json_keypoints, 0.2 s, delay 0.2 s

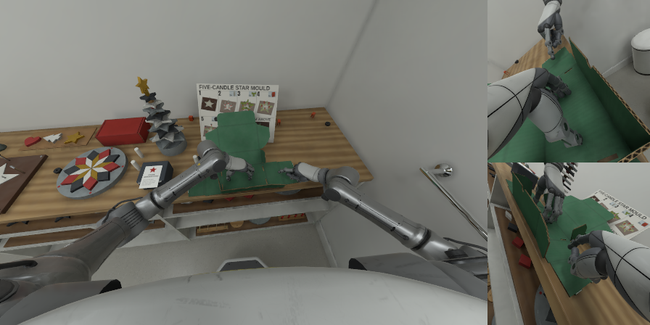R 502 -267 20, 20 21 -96, 68 67 29, 0, tips 27 86 102, 31 119 131, 5 43 70, -10 41 63. L 529 -17 18, 1 -1 -100, -11 99 -1, 83, tips 10 -1 134, 25 -98 136, 6 -102 135, -11 -102 131. Base. Head -4 53. Camera 124 -7 691, 59 -4 -80, -8 -100 0
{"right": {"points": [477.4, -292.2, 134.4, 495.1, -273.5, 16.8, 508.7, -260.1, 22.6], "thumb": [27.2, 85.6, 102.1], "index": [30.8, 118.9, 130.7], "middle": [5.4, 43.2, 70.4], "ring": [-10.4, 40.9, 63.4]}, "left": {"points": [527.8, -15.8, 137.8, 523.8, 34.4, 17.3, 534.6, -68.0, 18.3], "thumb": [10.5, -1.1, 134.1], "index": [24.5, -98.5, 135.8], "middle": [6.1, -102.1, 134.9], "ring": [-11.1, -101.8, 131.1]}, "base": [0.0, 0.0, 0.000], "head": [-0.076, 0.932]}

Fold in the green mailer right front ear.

{"right": {"points": [388.6, -313.0, 121.3, 413.1, -293.9, 5.0, 428.1, -282.4, 11.7], "thumb": [26.9, 85.5, 102.3], "index": [31.3, 118.9, 130.7], "middle": [5.5, 43.0, 69.1], "ring": [-10.8, 40.4, 63.4]}, "left": {"points": [527.6, -14.5, 124.3, 523.4, 29.6, 4.4, 532.7, -58.1, 4.3], "thumb": [10.5, -8.9, 134.5], "index": [24.5, -96.0, 135.8], "middle": [6.1, -98.0, 134.9], "ring": [-11.1, -101.6, 131.1]}, "head": [-0.074, 0.931]}
